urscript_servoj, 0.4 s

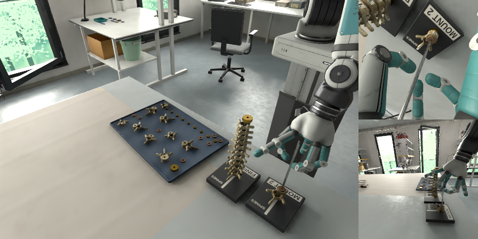R joints -37 33 118 -55 18 3, 526 270 159, 39 -2 -92, 9 100 2, 23, tips 0 -19 132, 113 -36 129, 11 16 132, -12 16 132, -113 -36 129. Torso joints 887. Base. Camera 1010 463 626, -45 -68 -59, -83 56 -2
servoj([-0.6379, 0.5797, 2.0570, -0.9545, 0.3062, 0.0582])
rq_move(218)
set_thumb([0.000, -0.019, 0.132])
set_index([0.113, -0.036, 0.129])
set_middle([0.011, 0.016, 0.132])
set_ring([-0.012, 0.016, 0.132])
set_little([-0.113, -0.036, 0.129])
set_torso([0.887])
set_base([0.000, 0.000, 0.0000])

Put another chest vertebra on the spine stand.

servoj([-0.5799, 0.5936, 1.9397, -0.2849, 0.4511, -0.6422])
set_index([0.113, -0.036, 0.130])
set_ring([-0.012, 0.015, 0.132])
set_little([-0.113, -0.036, 0.130])
